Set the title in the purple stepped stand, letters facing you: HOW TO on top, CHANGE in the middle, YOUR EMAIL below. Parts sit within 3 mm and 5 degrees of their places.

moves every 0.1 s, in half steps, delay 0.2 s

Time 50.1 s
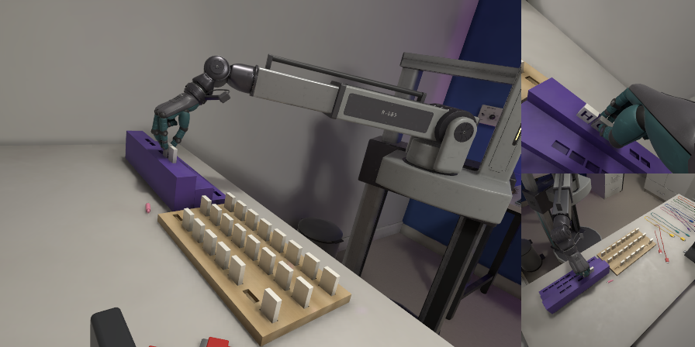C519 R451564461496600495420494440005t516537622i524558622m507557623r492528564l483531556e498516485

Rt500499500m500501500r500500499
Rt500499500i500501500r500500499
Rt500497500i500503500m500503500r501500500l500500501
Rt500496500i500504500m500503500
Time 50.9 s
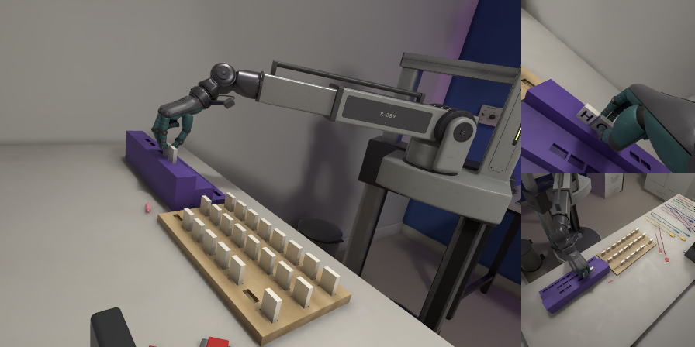C519 R452563461487598488421482441017t515531622i524563622m507563623r493528566l483531557e503518488

R550464442502500496500i500500501r499501504l500500506
R564492421504500497500i500499500r499501503
R574514409504500497500r500501503l500500504
R576522407503500494500r500501503
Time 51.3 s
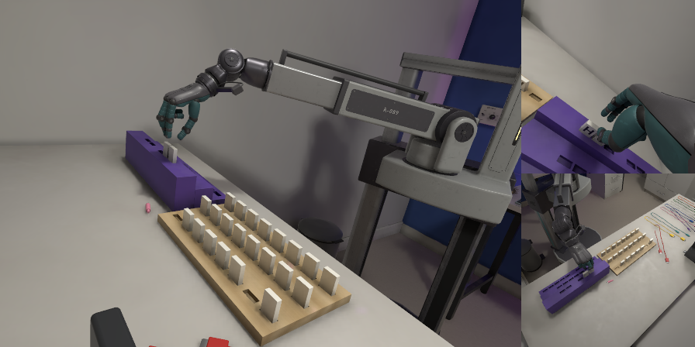C519 R458554454488599489421484441019t515531622i524566623m507564623r492530574l483531565e508511482

R576522409503500494500l500501502
R576522409505498495500m499500500l500501502
R576524409505498495500
R576524409503500494500l500501502
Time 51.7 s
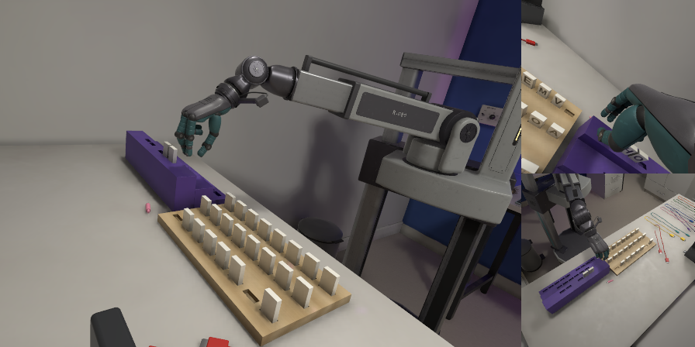C519 R477559431491599493421489440019t515531622i524564623m507564623r491531578l482531569e526514460

R576524409503500494500
R574524411503498494500
R567534418503498494500
R555548432
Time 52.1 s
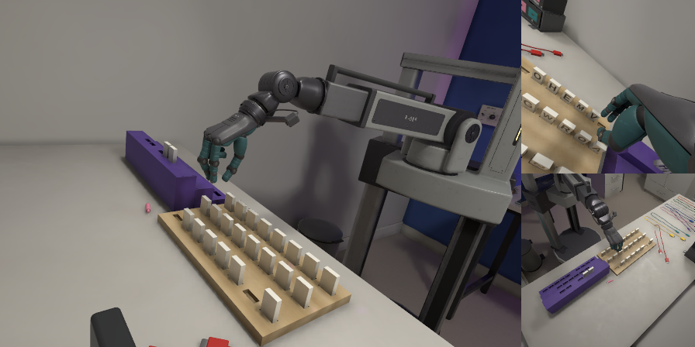C519 R492564414495600496420493440019t515531622i524564623m506564623r491531578l482532570e537517447

R538552456502500498500
R517546478500500498500
R505532493
R500514498
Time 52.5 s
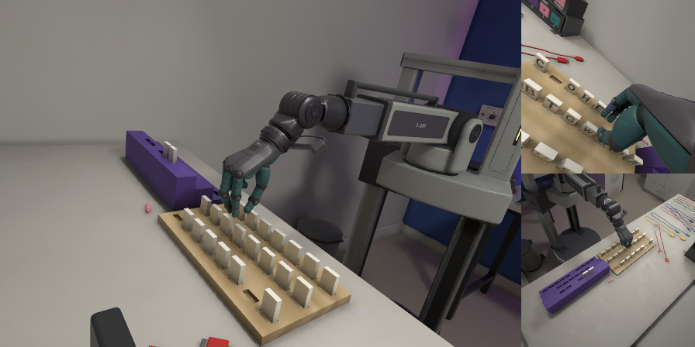C519 R505574399497600498421496439019t515531622i524564623m506564623r491531578l482532570e546525434

hold
R498500500
hold
hold
hold
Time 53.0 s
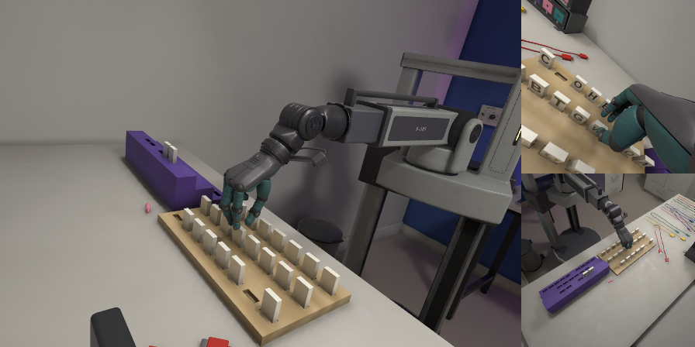C519 R505577398498600497421496439019t515531622i524564623m506564623r491531578l482532570e546527433

R498502502
hold
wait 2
R500512500t500503500i500497500m500496500
R500522500t500505500i500496500m500495500
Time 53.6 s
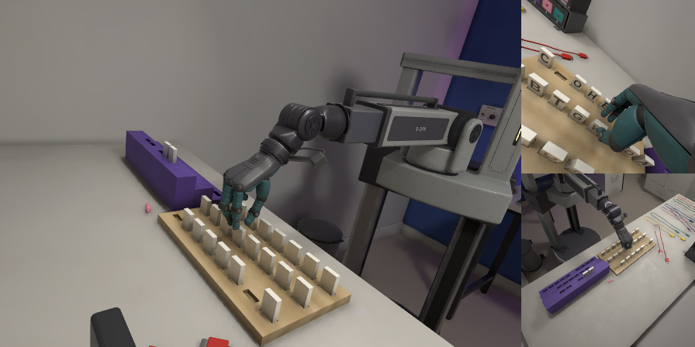C519 R505577399498600497421496439019t515531622i524564623m506564623r491531578l482532570e546527434

R498524500i500496499m500495500
R498520498t500504500i500496499m500495500
R498512498t500504500m500495500
Rt500499500i499500500m500495500
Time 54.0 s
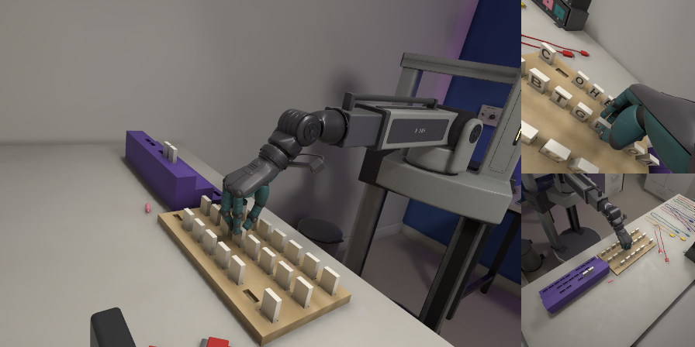C519 R505581399498600497421497439011t515535622i524561622m506560623r491531578l482532570e546530434

Rm500500499
hold
Ri501500500
R500500500i501500500
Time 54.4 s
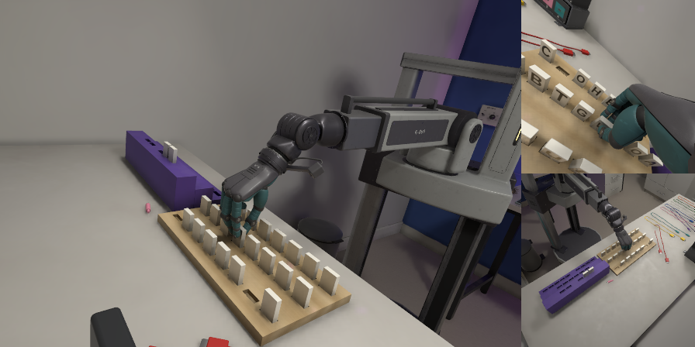C519 R505582399498600497421496439009t515534622i523559622m506557624r491531578l482532570e546531434

Rt500507498i500502500m500497499r500500499l501500500
Rt501514495i499499499m500493497r500499496l501500497
Rt502518493i499495499m500491496l501499496
Rm499490496r500499496l502499496
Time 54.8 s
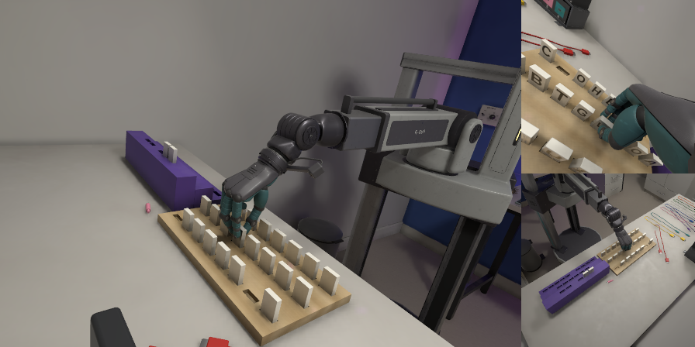C519 R505583399498600497421496439009t515535622i524560622m506558623r491531578l482532570e546531434

Rt501514494i499495499r500499496l502499496
Rm499489495r500499496l501500496
Rt502515494r500499496l501499496
R498498500r500499496l501499496
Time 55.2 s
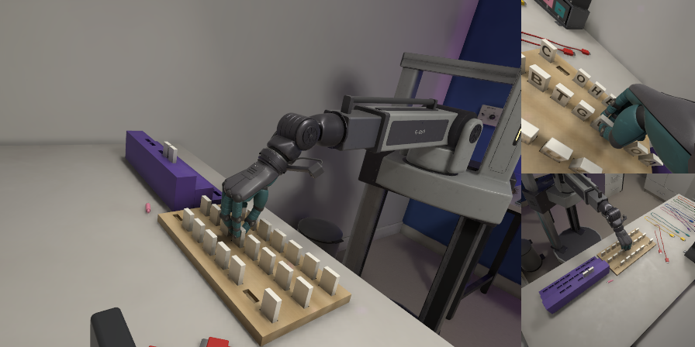C519 R505583399498600497421496439006t516538621i523559622m506557623r492530574l483531565e546531434

R498482500r500499496l501500497
R500460500
R498430504t501515494r500499496l500501498
R491410511
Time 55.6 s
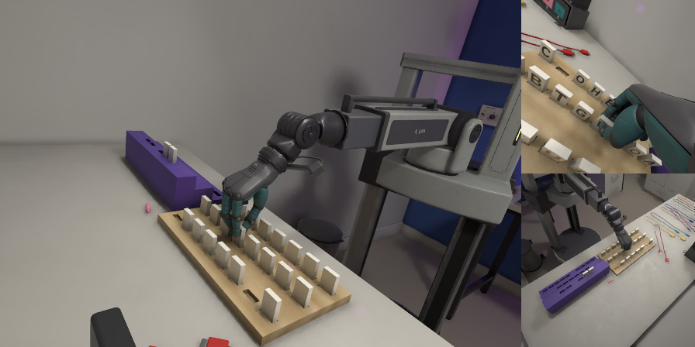C519 R505581399498600497421496439005t516538621i523559622m506557623r492529570l484530560e546530434

R467416538498500502500i499494499r500500496l500500498
R441434569496498503500
R426450589491498505500
R421460595491500505500t500514494r500500497
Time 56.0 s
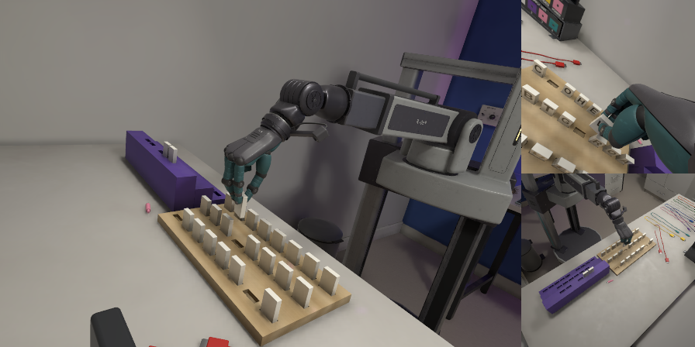C519 R502564403497600497421495439005t516538621i523560622m506557623r492528566l484531557e544516438

R421462595491500507500
R424462593489498509500
R424464593489498509500
R421464595489500509500
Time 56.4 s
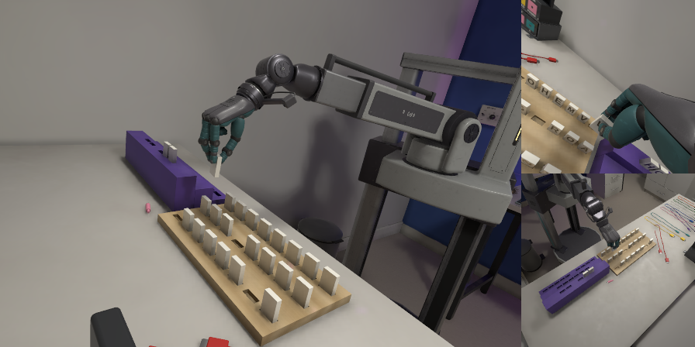C519 R483552426492599489422487439005t516538621i523559622m506556622r492528564l483531556e528509462

R423462595489500509500
R424462593489498507500
R424464593489498507500
R424470591491500507500
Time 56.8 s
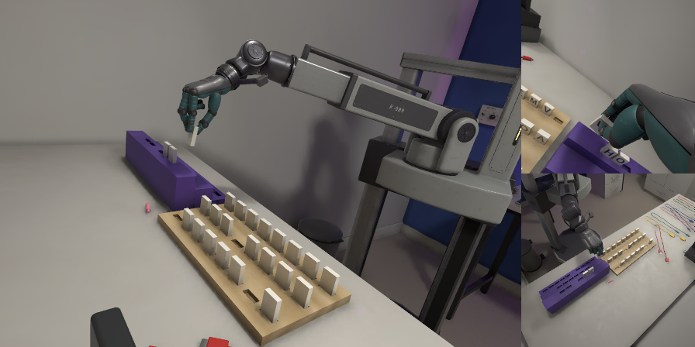C519 R468545444487597480424477440005t516538621i523559622m506556622r492528564l483531556e517506478

R431498584491500507500
R439534571493500505500
R463572540t499514494
R489592511500500502500
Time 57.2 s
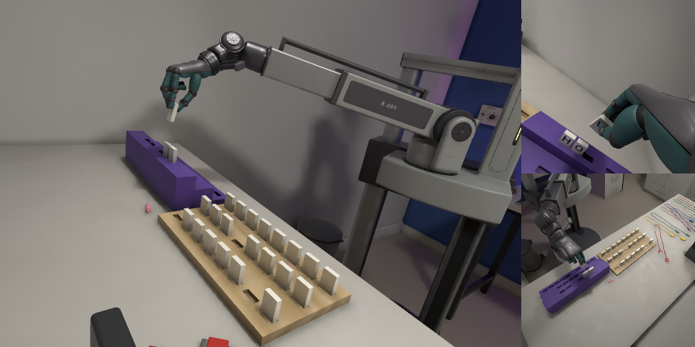C519 R451539465482594472426469441005t516538621i523559622m506556622r492528564l483531556e503504498

R500580498
R502556496
R500530498
hold
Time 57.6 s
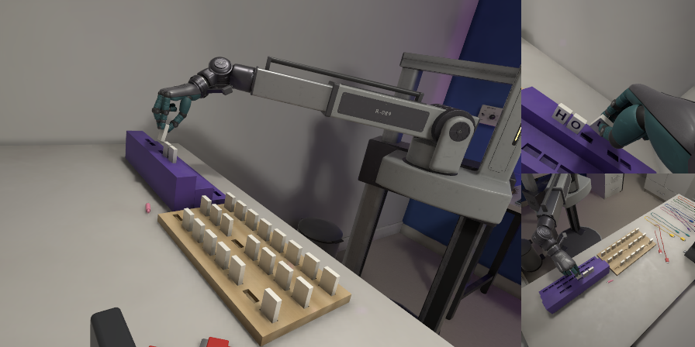C519 R446557470481594471426467441005t516538621i523559622m506556622r492528564l483531556e499519503

hold
hold
hold
hold
R501500496
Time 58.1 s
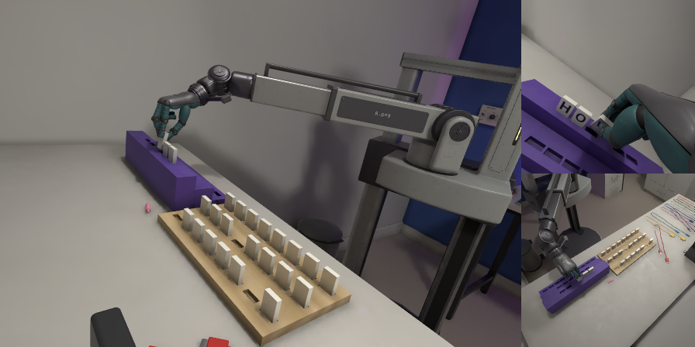C519 R446560470481594471426467441005t516538621i523559622m506556622r492528564l483531556e499522503

R503498494
hold
R500500498
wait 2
R500500498498496500500
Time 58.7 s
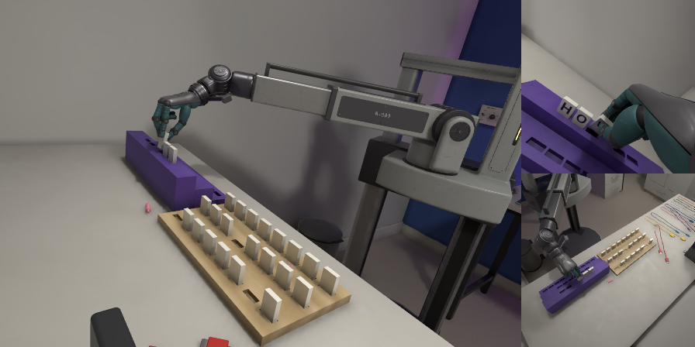C519 R446560470481594471426467441005t516538621i523559622m506556622r492528564l483531556e499522503

R500500500494490501500
R500504500494490503500
R500508498t499514495i500495499
R502508496498498500500
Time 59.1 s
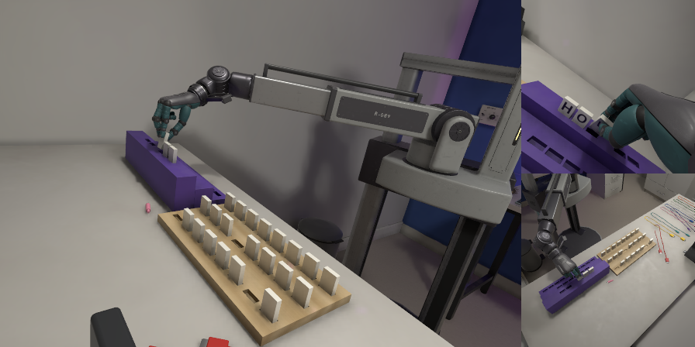C519 R446560470482593468429465439005t516538621i523559622m506556622r492528564l483531556e498523504

R504506499
R504506502
R504506502
R500504502502500498500
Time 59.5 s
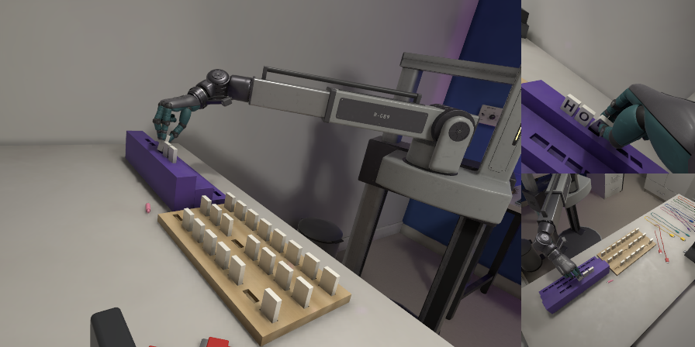C519 R447562470482592466430463438005t515537622i523558622m506556622r492528564l483531556e498525506

R496502499505500493500
R495502495509498489500
R493504491518498488500
R494504487522498489500
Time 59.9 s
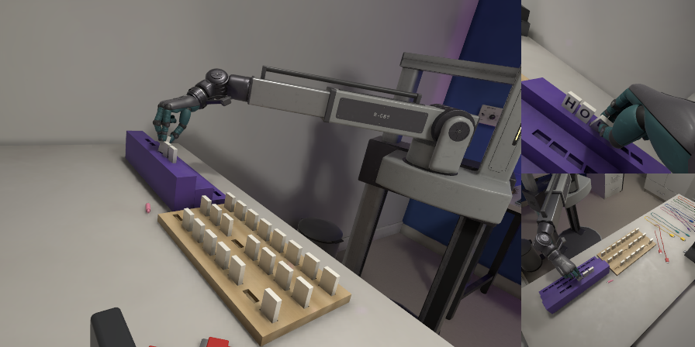C519 R447563471485594468429468437005t515537622i523558622m506556622r492528564l483531556e497525506

R494506487522498489500
R494506487519498490500
R496506487517500494500
R497506490514500498500
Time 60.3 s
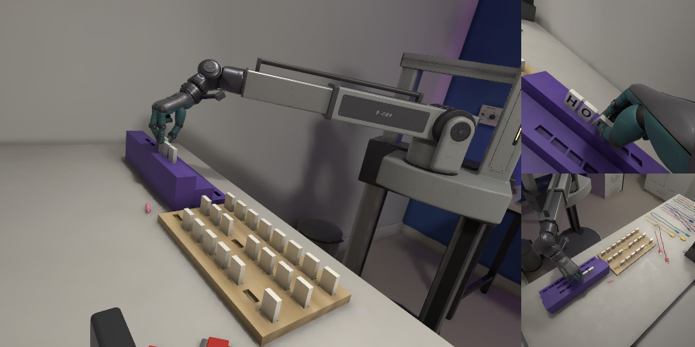C519 R446564469494598482428484432005t515537622i523558622m506556622r492528564l483531556e492520500

R501504494508500499500
R501502496
hold
hold
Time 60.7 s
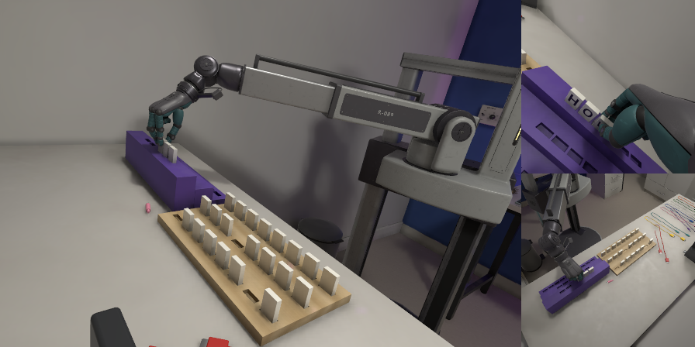C519 R446565468496599491428491432005t515537622i523558622m506556622r492528564l483531556e490518495

R502504498491500511500t499511495i500497499m499493496
R502504500484500518500t500504499i500499500m500497499r500500499
R502504500488500513500t500499500i500501500m501500500r500499500
Rm500501500r499500500
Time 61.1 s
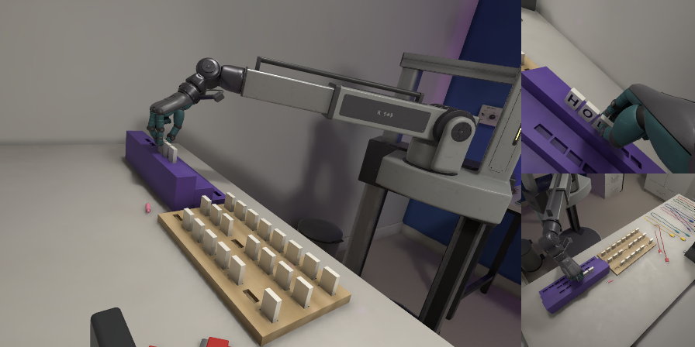C519 R446565468491599486428484432006t515537621i523559622m506557622r492528564l483531556e491519496

Rt500499500r500500499
Rt500499500i500501500m500501500r500500499
Rt500498500i500503501m500503500
Rt500495500i500506501m500506500r500500503l500500502
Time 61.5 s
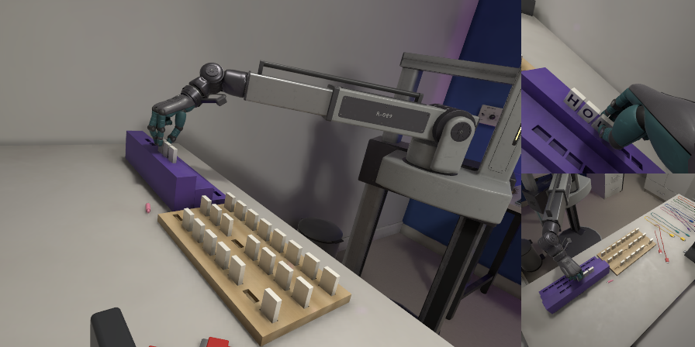C519 R446565468488598483429479433009t515535622i523560622m506558623r492528565l483531556e494522498

R500494498i500504500l500500505
R500474498t500497500r499502507l499501510
R507458491r499502506l499501507
R526450469r500501505
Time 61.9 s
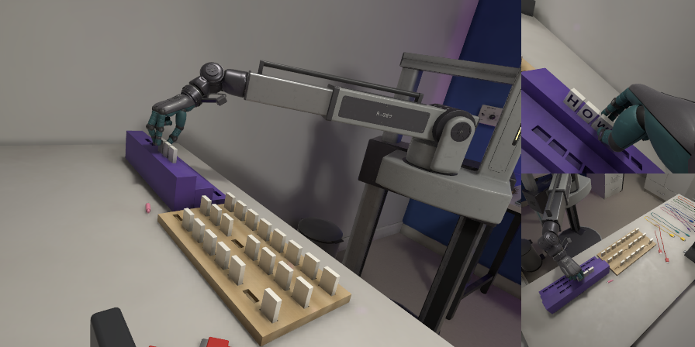C519 R446564468488598483429479433019t515531622i523565623m506564623r492528568l483530559e494521498

R546452443502502498500r500501503l500501502
R563480419504504497500r500501503l500501502
R575502405r499502504l500501505
R579514403502502496500l500501505
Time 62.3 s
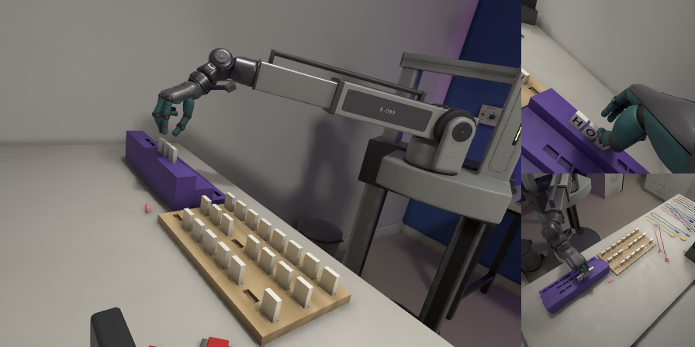C519 R453554460488598484428481433020t515530622i523565623m506564623r492530574l482532565e499513492

R579516403505502495500
R579516403504504497500
R579516403504504497500
R579516401504504497500
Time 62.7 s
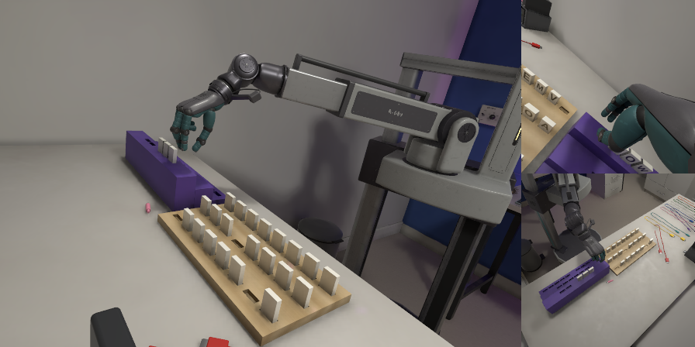C519 R470557439491599488426485434020t515530622i523565623m506564623r491532578l482533570e515513473

R577516403505502495500
R577516403505502495500
R577516403504504497500
R577516405504504497500
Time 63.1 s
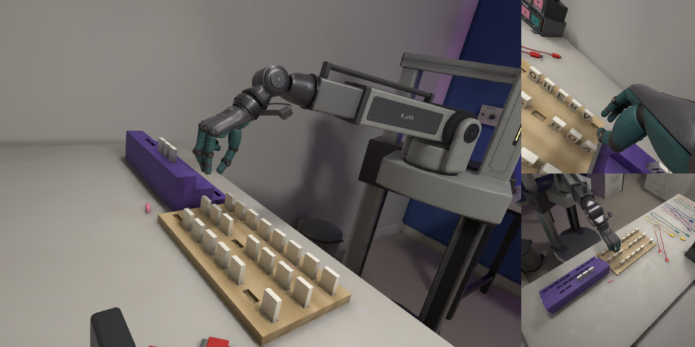C519 R488561417493599492424490436020t515530622i523565623m506564623r491532579l482533570e531515454

R579516405503502494500
R579516403502502496500
R572522408502502496500
R562538421502502496500
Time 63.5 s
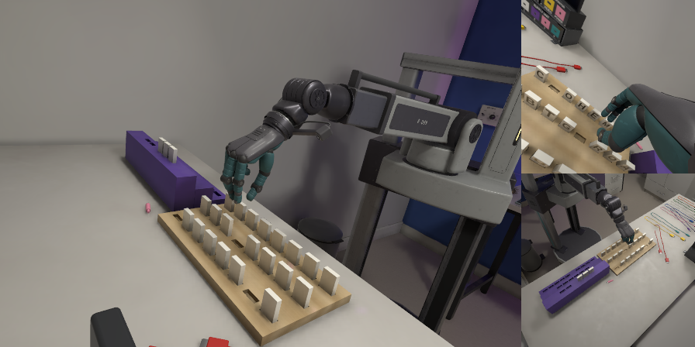C519 R506564396496600495422494438020t515530622i523565623m506564623r491532579l482533570e546517435

R546550441
R524548467500500498500
R507538489
R500520498
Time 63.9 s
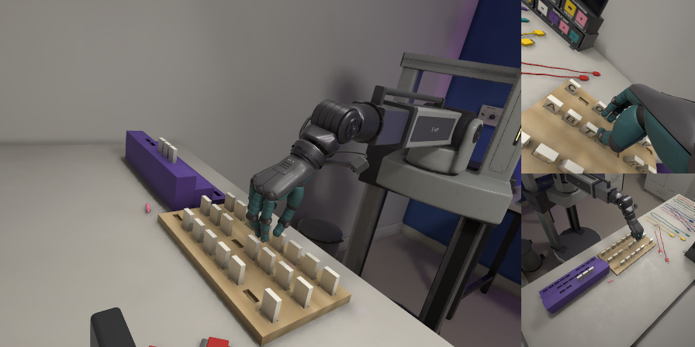C519 R518573381497600497421496439020t515530622i523565623m506564623r491532579l482533570e557523420

R500506500500500500500
hold
hold
hold
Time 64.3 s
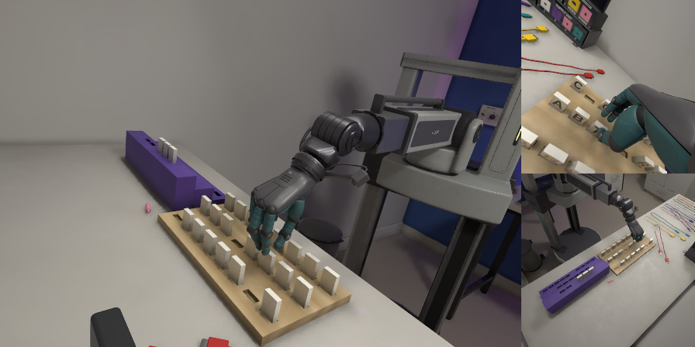C519 R519577380497600498421496439020t515530622i523565623m506564623r491532579l482533570e558527418

hold
R496500501
hold
R498502502
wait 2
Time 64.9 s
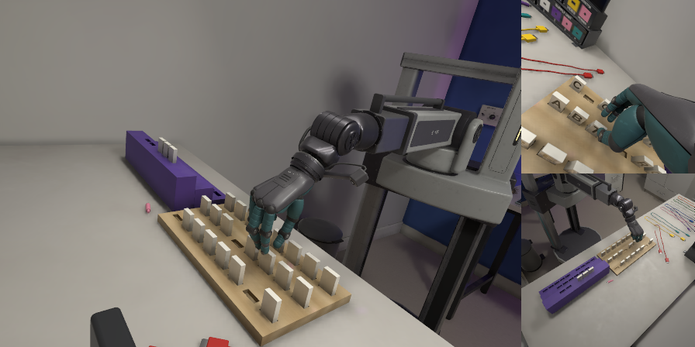C519 R519577380497600498421496439020t515530622i523565623m506564623r491532579l482533570e558527419

R500512500t500501500i500502500
R500524500t500504500i500498500m500496500
R500526500t500505500
R500520500t500505500m500495500
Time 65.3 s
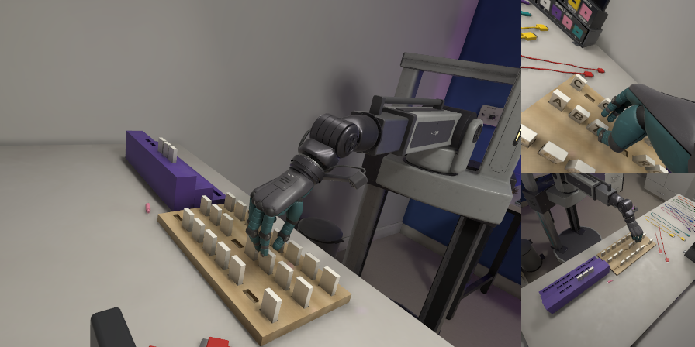C519 R519579381497600498421496439019t515531622i523566623m506564623r491532579l482533570e558528419

R498512500t500504500i500497500m500495500
Rt500504500i500497500m500495500
Rt500499500i500497500m500499500
Ri500497500m500501500
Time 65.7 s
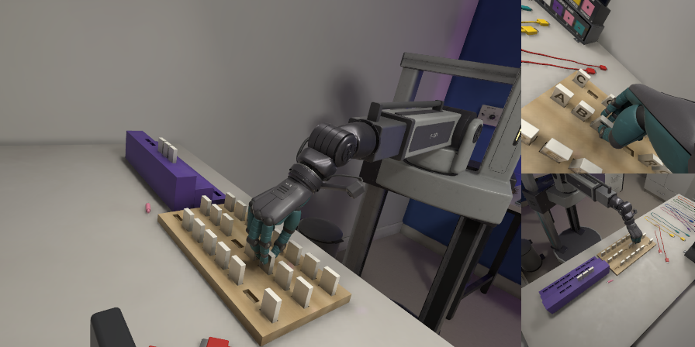C519 R519582381497600498421496439010t515536622i523562623m506558623r491532579l482533570e558531419

Ri500496499
Ri500496499
hold
Rt500501500i500504501m500499500
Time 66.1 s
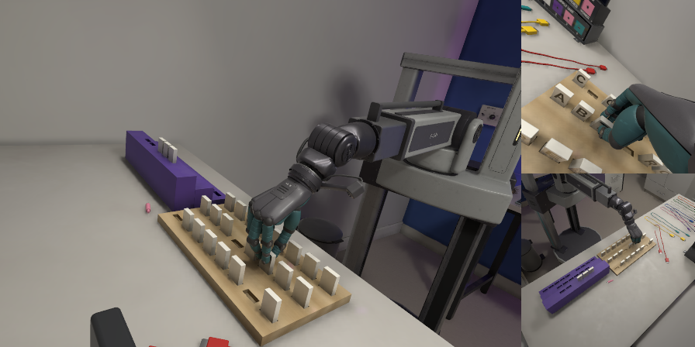C519 R519582381497600498421496439009t515534622i523558622m506559623r491532579l482533570e558531419

Rt501508497i500502500m500496498r500499498
Rt501515495i499497500m499492497r501499496l501499497
Rt502518493i499493498m499490496
Rt501516494i499493498r500499496l502499496
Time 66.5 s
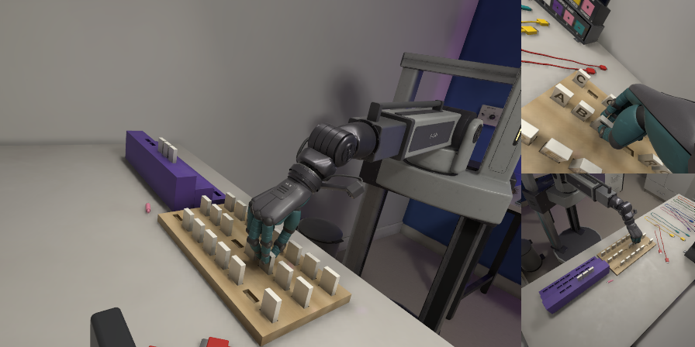C519 R519582381497600498421496439007t516537621i523559622m506558623r491531578l482532569e558531419

Ri499492498m500490495r500499496l502499496
R500498500r500499496
R500480500r500499496l501499496
R498458500i499494498r500499496l501499496
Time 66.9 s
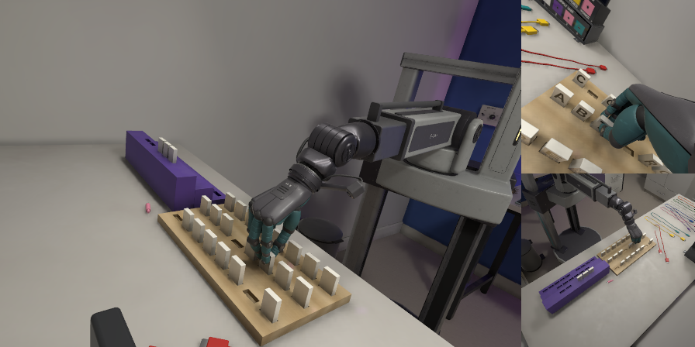C519 R519582381497600498421496439005t515538621i524559622m506557623r492530574l484531564e558531419

R493430505
R486408516t502516493r500499496l500500498
R464414544498500502500
R440432573496500501500r500499496l500501499
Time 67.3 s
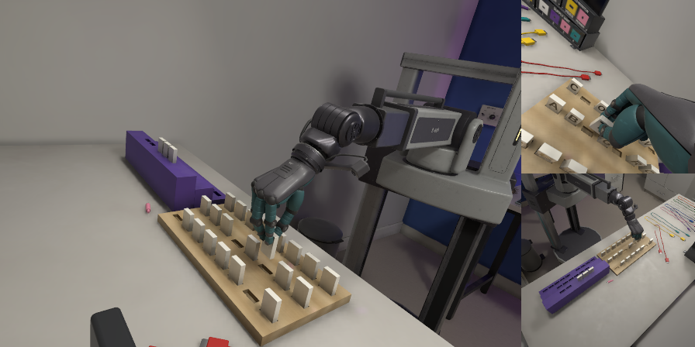C519 R518570382497600498421496439005t515537622i524558622m507557623r492529570l484530560e558524419

R426456591496500503500
R421474597493500505500r500500496l500501499
R419480599491500505500
R419482601493500505500
